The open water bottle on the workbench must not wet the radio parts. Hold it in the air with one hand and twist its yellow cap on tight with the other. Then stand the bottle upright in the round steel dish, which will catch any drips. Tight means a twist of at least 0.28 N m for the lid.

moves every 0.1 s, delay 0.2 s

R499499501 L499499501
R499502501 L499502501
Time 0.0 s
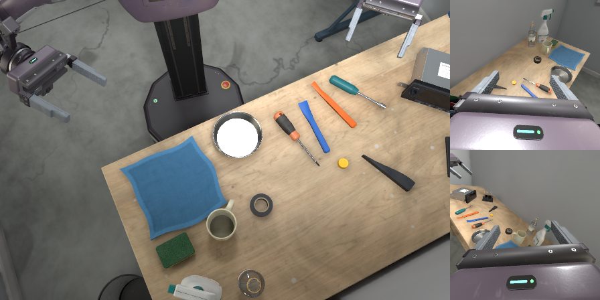C572 R436661325587518455465459416110e350703401 L588681367468550419410510542110e568636491

R499509501e500509500 L499509501e501509500
R500518501e500518500 L499517501e501518500
R500523501e501523501 L499523501e501522499
R499522501e501522502 L500522501e501520499
R499521501e500520501 L499520501e500519499
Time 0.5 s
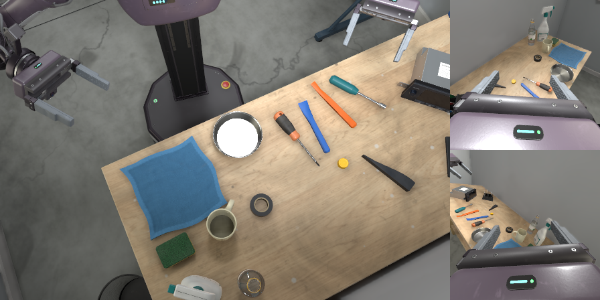C572 R436668325587518455465459416110e350710402 L588688367468550420410510542110e568643491

R499519502e499520500 L499519501e500520500
R499515502e498518497 L499515501e500521500
R499507501e498510496 L500507501e499514501
hold
hold
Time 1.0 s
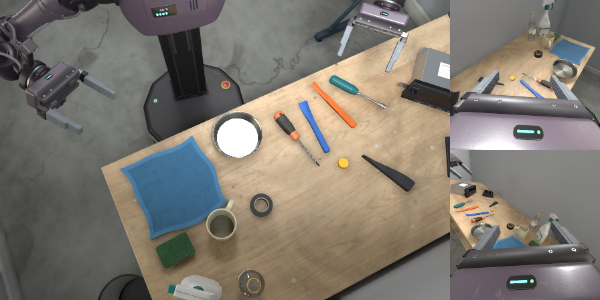C572 R436677326587518455465459416110e350719402 L588697367468550420410510543110e568652491

hold
hold
R501502500500500500471 L499502500500500500460
R504503497501501500500 L499504497501499500460
R509506492502503499500 L500510491504496500460
R515509486503505499500 L501517485506493500500
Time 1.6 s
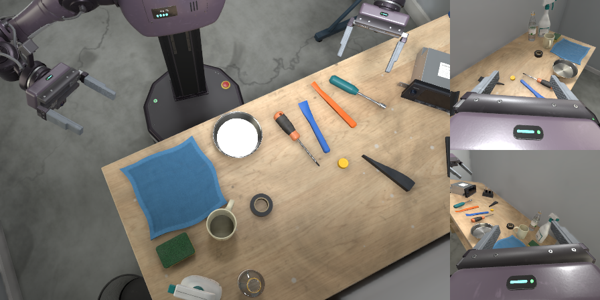C572 R436678325587518455465459416110e350720401 L588698367468550419410510542110e568653491

R523514478504507499500 L502526479509490500460
R528517473505509499500 L502531474511488500463
R529518473505510499500 L502531473511488501500
R528517475505509499500 L502529475510489500500
R524514479504508499500e489450478 L502524480508490500500
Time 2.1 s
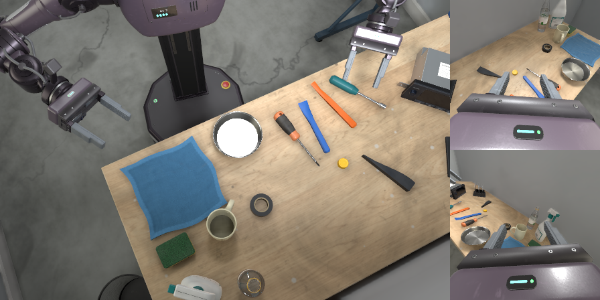C572 R446684315582520447456466417081e347713396 L589709357479560423405505530059e576652482

R515510485503506499500e490448485 L501517487506493500500
R506508489502505499500e500477487 L500511492504495500500
R506506491502504499500e509514483 L499509493503496500500
R509505492502503499500e515529479 L499509492504496500500
R511506492502503499500 L500511490504496500500
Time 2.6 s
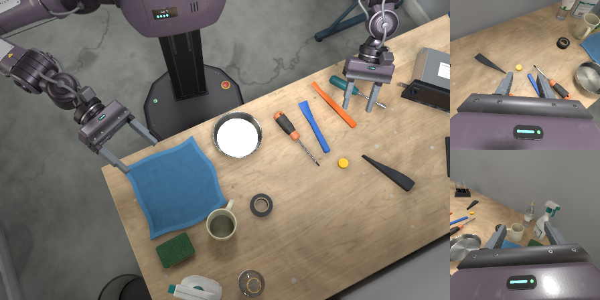C572 R458692304575524438444472422081e343692386 L590721346490571430401501515051e586658469

R511507491502503500500 L501511490504496500500
R516510484503505500500 L501517485506493500500
R524516477505508499500 L502526479509489500500
R532520471506510498500 L502533474511487501500e514572444
R534521468506511499500 L502535472512487501500e504566438
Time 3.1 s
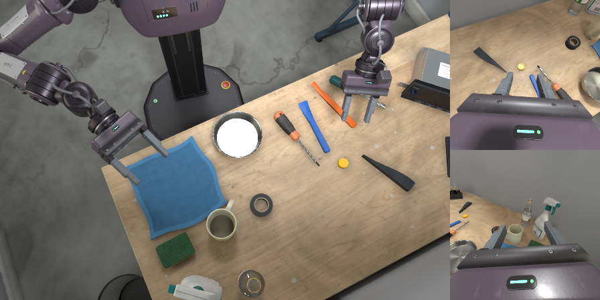C572 R464696298571526434438476425081e352706375 L590728340496576436400500506051e593668459

R534522468506511499500 L500530475511489500500e497545442
R533522469506511498500 L498521481509491499500e493530453
R531521470507512498500 L498513489506494499500e494516468
R531521470507512498500 L498507495503497499500e497505483
R532521469506512498500 L499502498
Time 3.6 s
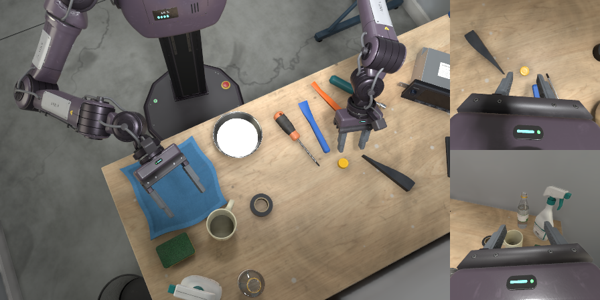C572 R484708280557533425424486436081e378721358 L592745326507588453401499484051e595696431

R532522468506512498500 L499500500500499500500
R530522468507511498500
R528521470506511498500
R524517474505510498500
R518513480504508499500
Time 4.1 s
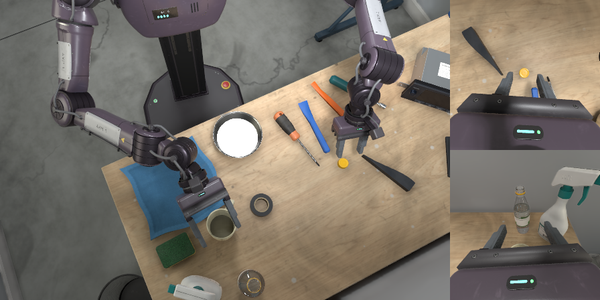C572 R503720263542542419412495452081e403721348 L592747324509589456402500480051e594697427

R510509486503505499500
R503505492
R499502497500501499500
R498500500500501499500
hold
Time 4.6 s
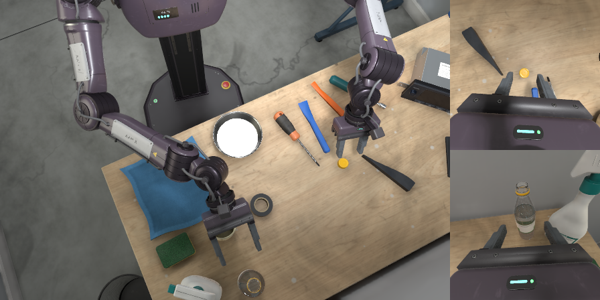C572 R513727253532547418407499463081e418716345 L592747324509589456402500480051e594697427

hold
hold
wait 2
R497498501 L498498501
L498498502
hold
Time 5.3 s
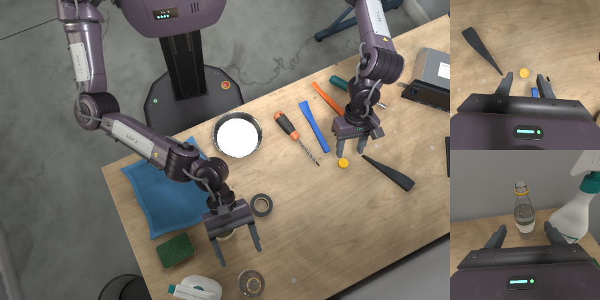C572 R513727253532547418407500464081e419716345 L592747324509589456402500480051e594697427

hold
R498499501
hold
R500501498 L499502500
R502505493 L499508498
R506511484 L499518496
R510517476 L500526494
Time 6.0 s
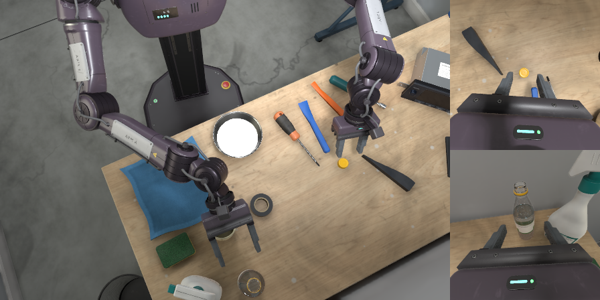C572 R512727252532547418407500464081e419716345 L591747324509589455402500480051e594697427

R510518474 L501526495
R509515476 L501521497
R507511481 L499516499
R504507486 L498513500
R502504491 L498508500
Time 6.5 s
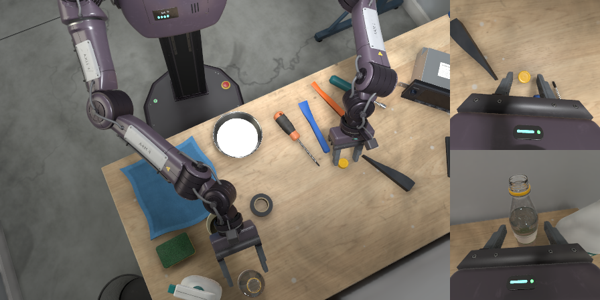C572 R518736240532547418407500464081e430710344 L592760321509589456402500480051e593701426

R500502496 L499504500
R499501500 L499501501
R498499501
hold
R498498502500500500496 L499499501500500500496
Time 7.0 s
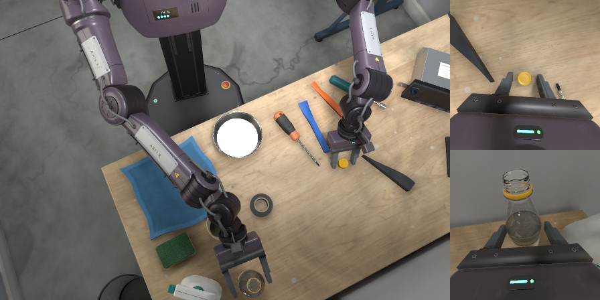C572 R520739234532547418407500464081e438705345 L592764321509589455402500480051e593702426

hold
hold
hold
hold
R498499502500500499496 L499499501500500500496
hold
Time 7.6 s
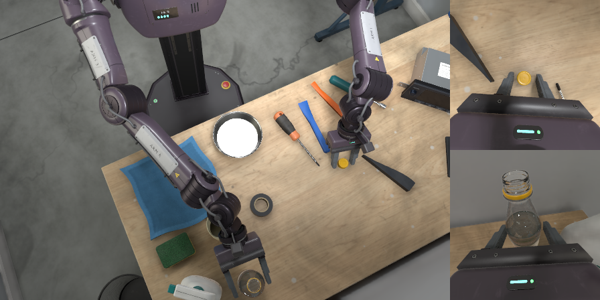C572 R520739234532547418407500464077e439705345 L592764321509589456402500480047e593702426

R498499502500500500496 L499499501500500500496
hold
R498498502500500500496 L499499501500500500496
hold
R498498502500500500496 L498499501500500500496
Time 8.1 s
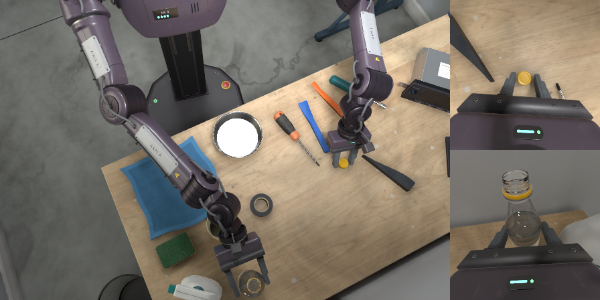C572 R520739234532547418407500464069e439705345 L592764321509589456402500481038e593702426

hold
R498499502500500500496 L498499501500500500496
hold
R497499502500500500496 L499499501
hold
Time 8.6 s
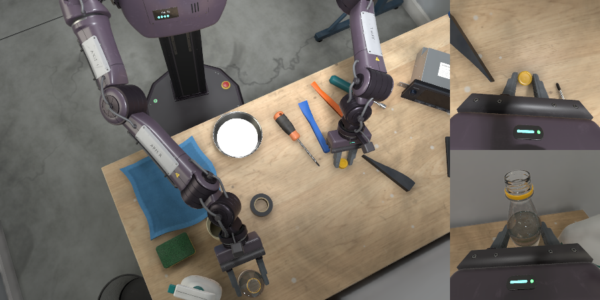C572 R520739234532547418407500463060e439705345 L592764321508589456402500480031e593702426

R497499502500500500496
hold
hold
R498499502500500500500
hold
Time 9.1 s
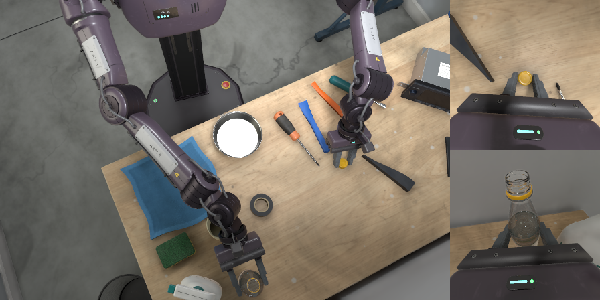C572 R520739234532547418407500463057e438705345 L592764321508589456402500481031e593702426

hold
hold
R498498501 L499498500
R499495502 L499495500
R500489503 L498488501
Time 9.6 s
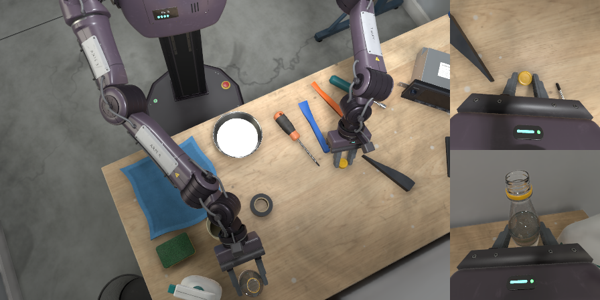C572 R520739234532547418407500463057e439705345 L592764321508589456402500480031e593702426

R502481505 L496480502
R504474512499498499500 L491472504499501499500
R506472522500495499500 L484467506499502499500
R507475533500493500500e484512500 L475464507500503500500e501490493
R509479543499491500500 L467463508501504500500e503483492
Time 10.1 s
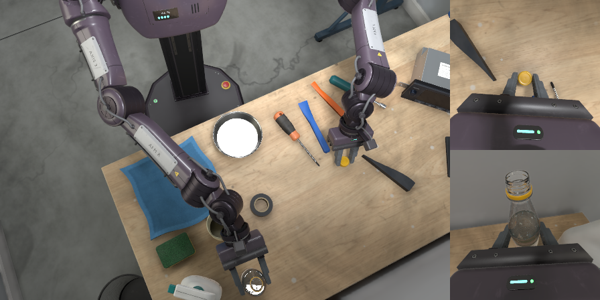C572 R522733236533547418407500462057e436705344 L591757321509589455402500481031e593700426

R509485550500488500500 L462463510500505500500e503478491
R508487554500486499500 L460463511500505500500e503478492
R505490556500486499500 L460464511500505501500e501476489
R502493555500485500500 L461465510501505501500e501470488
R498496553500485500500e492510505 L462466510501505500500e499466489
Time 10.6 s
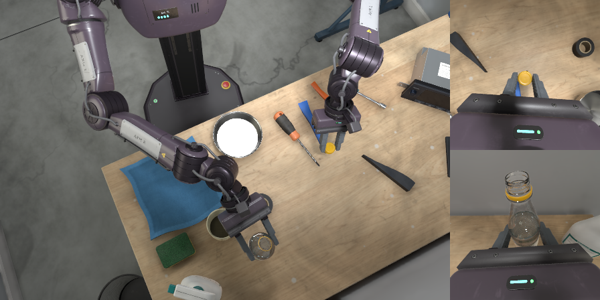C572 R527723259548547426416500445057e424715345 L573737326506589454401500489031e595690424

R494498553500484500500e479516510 L463466509500505500500e497463490
R490498555499483499500e476517513 L461464509500505500500e495462490
R487499557500483499500e476516513 L460462511500505500500e493461489
R483498557500483499500e476513512 L459462512500506500500e490461490
R480499556500483500500 L459462511500506500500e488462490
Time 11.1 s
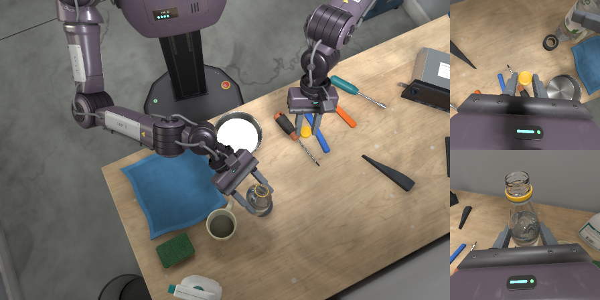C572 R525722289567547443435500424057e411725351 L553719331501589455400500498031e594671419

R478499553500485500500 L459462510500505500500e485463489
R477500551500486499500 L459463510500505500500e482460492
R477501548500487499500 L458467511500505500500e480459497
R478500545500489500500 L457471512500505500500e478459500
R481500538501491500500 L457479512500505500500e477463501
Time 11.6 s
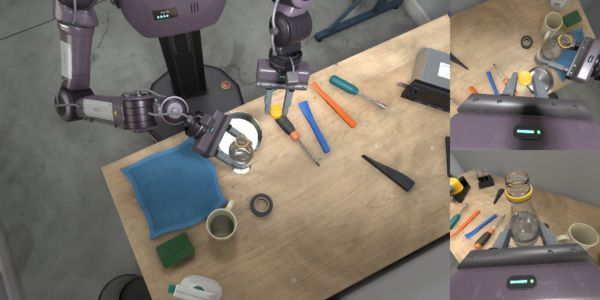C572 R515722318581547465460500408057e396731358 L531699336497589455400500508031e587650415

R486500529501493500500 L458488512500505500500e477468501
R491500519500495500500 L463496510500505501500e481478498
R495500511 L470500508500504501500
L480500506500503500500
R500499502 L490500504
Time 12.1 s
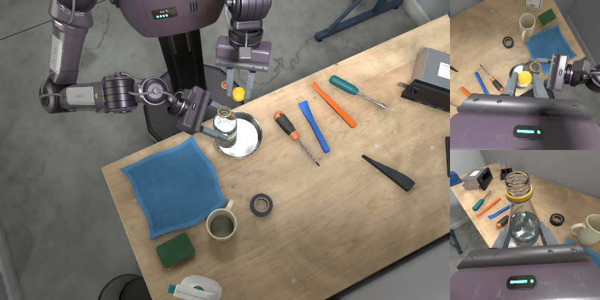C572 R506723336585547478474500403057e386731363 L509690342493589455401500517031e575631416

L496499502
hold
hold
hold
hold
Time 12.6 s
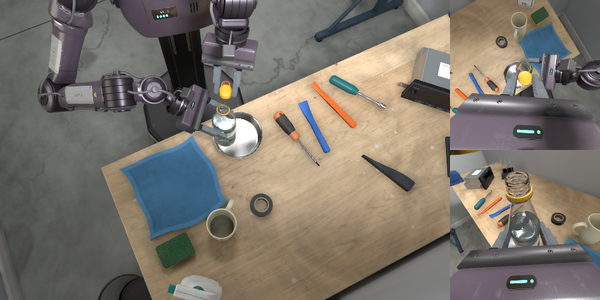C572 R505723337585547478475500403057e385731364 L503690344492589456402500519031e572629413

hold
R501498501 L500500502
hold
hold
hold
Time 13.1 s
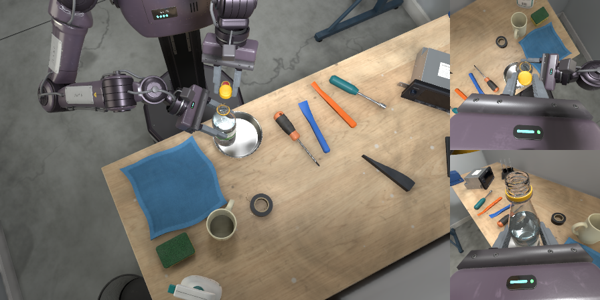C572 R506723336585547478475500403057e385731364 L503690344492589456402500519031e572629414

L499500498500500500492
L499501495
L498503490
L497505486500500501500
L497506487
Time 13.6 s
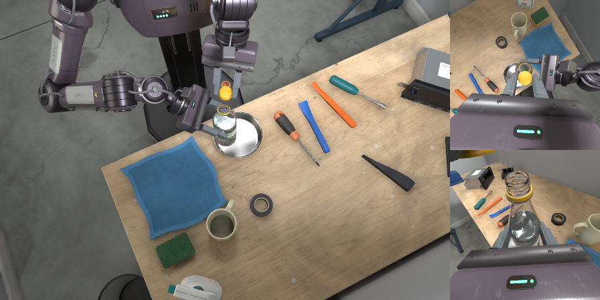C572 R506723337585547478475500403057e386731363 L503690342491589456402500519031e572629413

L498506492
L498505497499500500500
L499503501
hold
hold
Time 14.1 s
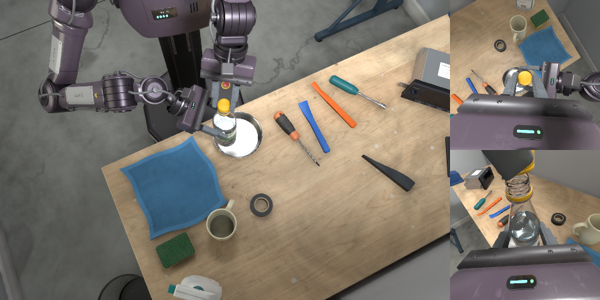C572 R506723336585547478475500403057e386731363 L502694336491589456402499519031e570630408

hold
L499500501
L499501501
L499503502
L500504502
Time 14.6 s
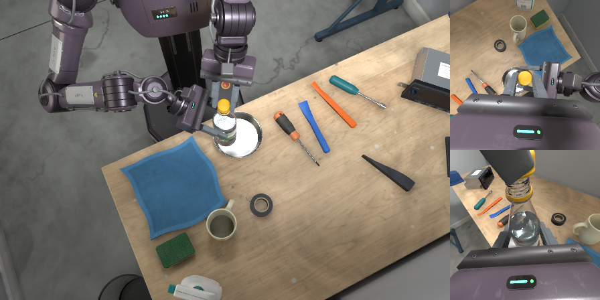C572 R506723336585547478475500403057e385731363 L502694336491589455402499519031e570630408

hold
hold
hold
L499503502
L499505502
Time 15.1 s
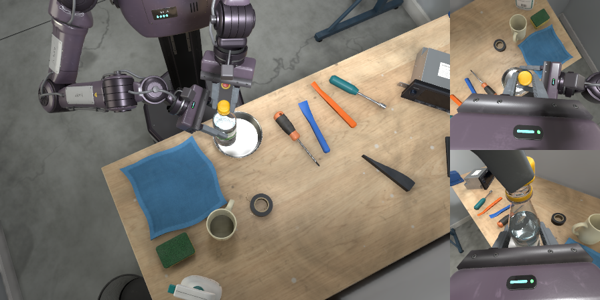C572 R506723336585547478475500403057e385731363 L502696336491589455402499519031e571631408

L500503501
hold
hold
L499500501500500501519
hold
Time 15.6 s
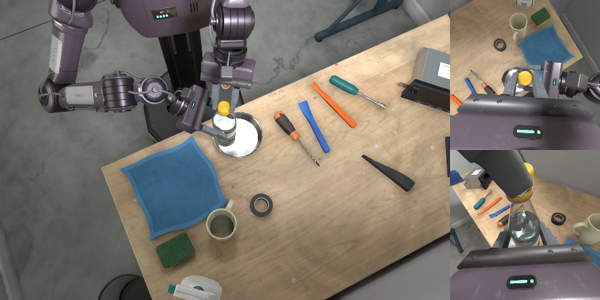C572 R506723336585548478475500403057e385731363 L502697337491589456402500519031e571631407

hold
hold
hold
hold
L500499502500498501500
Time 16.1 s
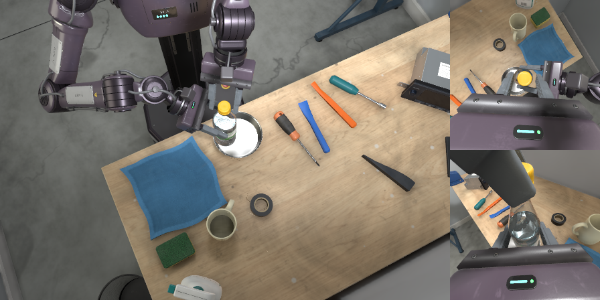C572 R506723336585547478475500403057e386731363 L502697336491589456402499519050e571631407

L499499502503487505500e497498497
L499500502507475511500
L500500501510463515500
R499499501 L500500501511455517500e489494494
L499500502512452516500e485489497
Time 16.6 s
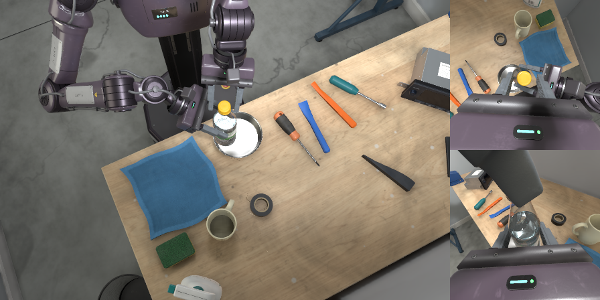C572 R506723337585547478475500403057e385731363 L502697337491591459400490500050e570631406

L499499503512451515500e485489496
L500500502511450513500e485490496
L500500502510450512500e485492494
L500500502510450510500e484492495
L500499502510449509500e481490496
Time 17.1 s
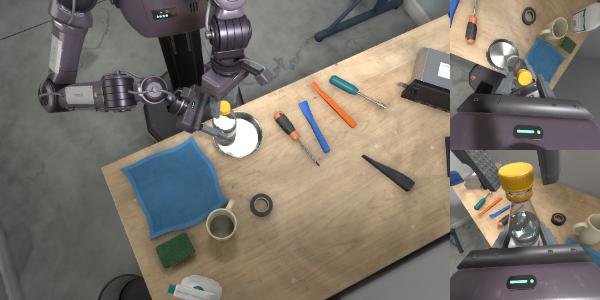C572 R506723337585547478475500403057e385731363 L502698337495596473446475420050e563626404

L500499502510448507500e482492494
L500499502510449505500e481493493
L500500502509449504500e480493494
L500499502508450502500e481495493
L500499502507459501500e483495495
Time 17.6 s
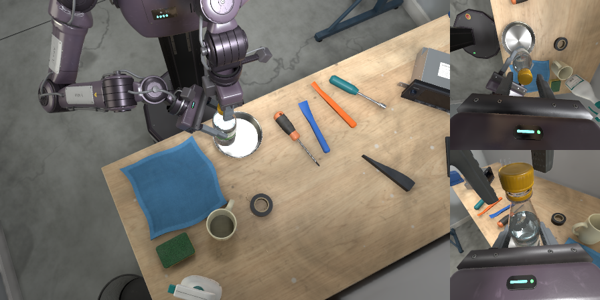C572 R506723337585547478475500403057e385731363 L502698337499599489539491408050e554622401

L500500502505470500500
L500499502502484500500
hold
L500499502500500500500
L500500502500500500460
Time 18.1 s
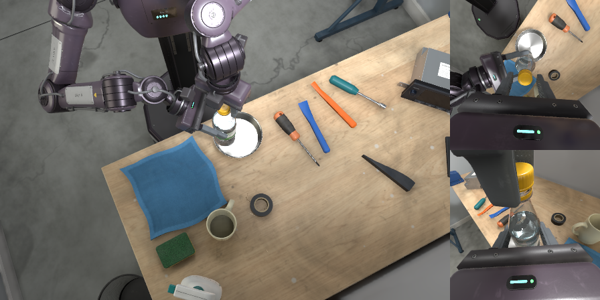C572 R505723336585547478475500403057e385731363 L502698337501600500587500452050e547620399

L500500502500500500460
L500499502500500500460
hold
L500499501
L500500501500500500463
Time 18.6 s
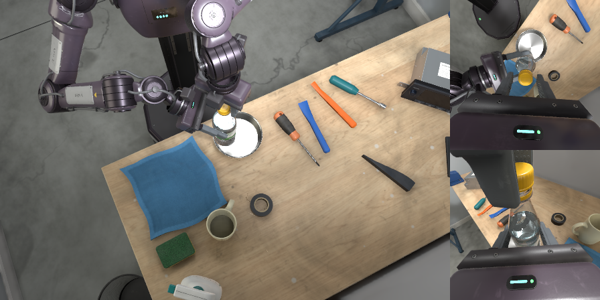C572 R506723336585547478475500403057e385731363 L502698338500600500588500452050e547620399

Le497498501
hold
L500499502
hold
hold
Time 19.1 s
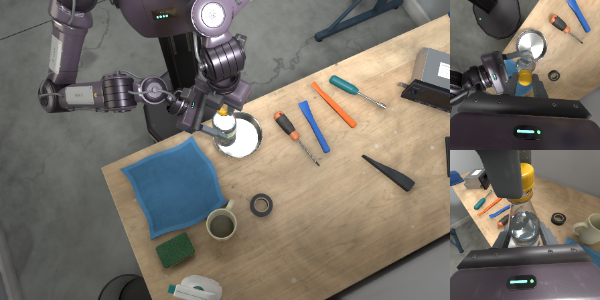C572 R506723336585547478475500403057e385731363 L502698337500600500588500452031e547619400

hold
hold
L500500501499515500500
L500500501499531500500
L500500502500543500500
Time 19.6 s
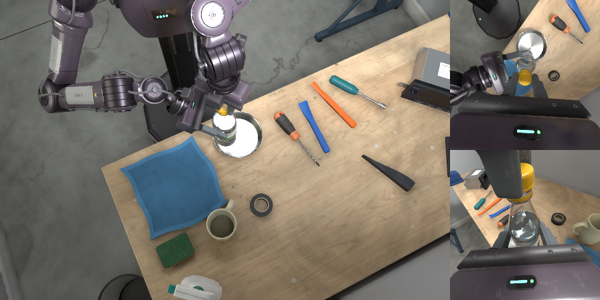C572 R506723336585547478475500403057e385731363 L502698337500600500588500452031e547619400

L500499502499550500500
L500500501499553500500
L500500501499554501500e499499501
L499500501499554501500e502501499
L499500501499555501500e503502498
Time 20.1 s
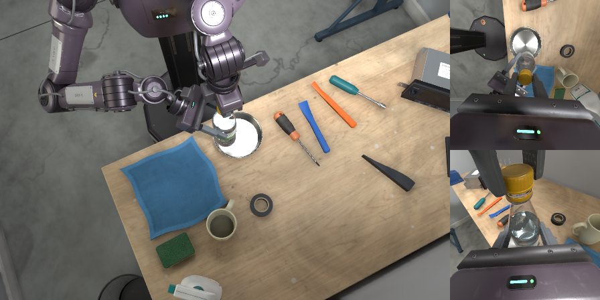C572 R506723336585547478475500403057e385731363 L502698338501600500526500403031e544616403

L499499501499555501500e504503497
L499499501499554502500
L499499501499554502500e504503498
L499499501499554502500
L498500501500554502500e503502498
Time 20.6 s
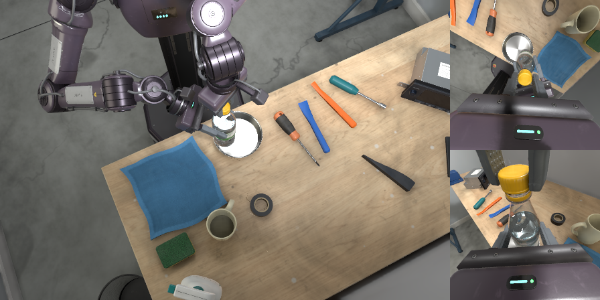C572 R505723336585547478475499403057e385731363 L502698337501600500424501435031e544616403

L498499502500555502500e504503497
L498499502500555502500e504503497
L498499502500554502500e504503497
L498499502501554502500e503503497
L498500502501554502500
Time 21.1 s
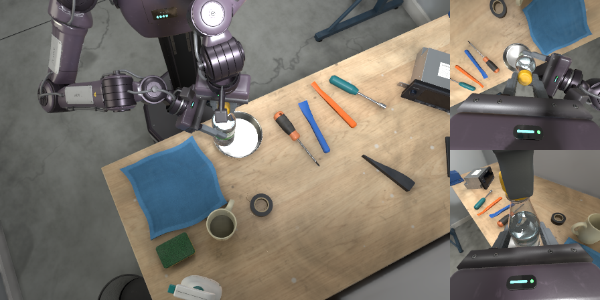C572 R505723337585547478475500403057e385731363 L502698337501600500402501522031e544616403

R501500500 L498500502501555502500e500501498
R501499501 L499499503502555502500e502503495
L499499503502554501500e500502496
L499499503502554501500e499502497
L499499503502554501500
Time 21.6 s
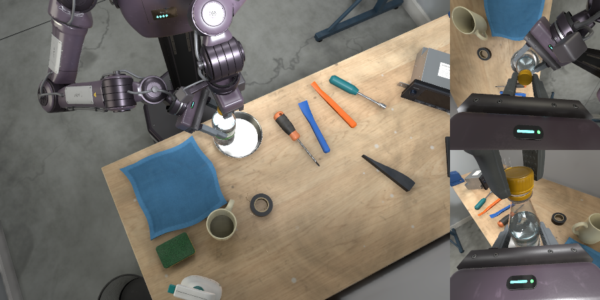C572 R505723337585547478475501403057e385731364 L502698337501600499479501598031e544616403

R500499500 L499499503502552500500
L500499503501543500500
L500499503502531500500
L501499503502517499500
R500501501 L501499502501507499500
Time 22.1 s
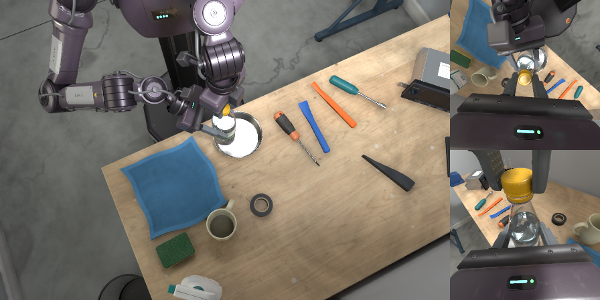C572 R506723337586547478474501403058e386732364 L501698337499600499563501578031e542615406

R499500501
hold
R499499501499499501497
L501499503501500498500
R499500501
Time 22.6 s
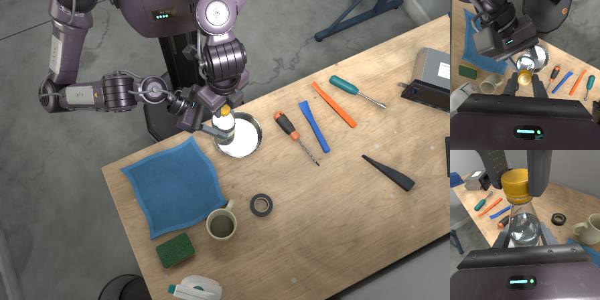C572 R506723337586547478474501403057e386732364 L501698337499600500571501571031e542614406

hold
hold
hold
R499500501500499501497
hold
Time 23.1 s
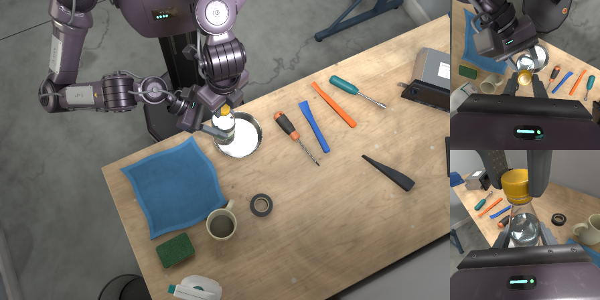C572 R506723337586547478475501403056e386732364 L501699337499600499571501571031e542614406

R499499501499500500497
hold
hold
R499500501499500501497 L502499502501511498500
L502499502501521498500
